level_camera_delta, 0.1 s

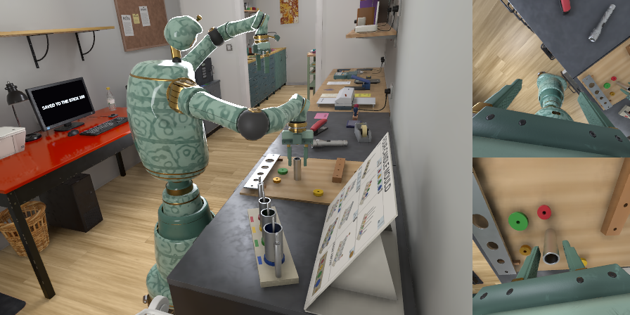R 188 492 1087, -4 98 -18, 98 1 -18, 44. L 109 201 1543, 0 100 0, 24 0 -97, 110. Base. Camera 569, -3 38 92, 100 8 0

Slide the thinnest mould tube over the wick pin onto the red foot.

R500500501500500500460 L500500500
